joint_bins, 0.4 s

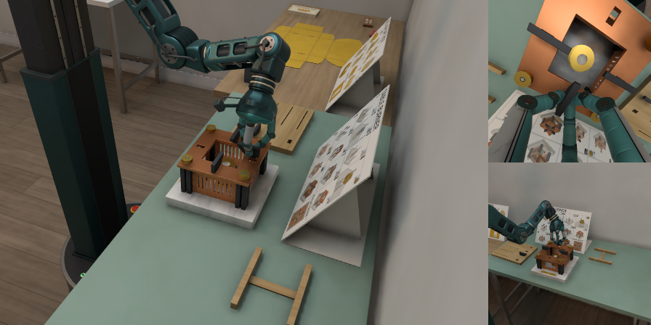R joints 6 31 78 -43 -102 -109, 533 -129 158, -5 -3 -100, 1 100 -3, 5, tips 0 -17 153, 7 4 150, -7 4 150. Torso joints 811. Base. Camera 758 -937 768, -23 75 -62, 94 33 5

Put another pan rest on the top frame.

128 125 129 129 132 132 0 128 128 128 128 129 128 128 128 128 128 128 128 128
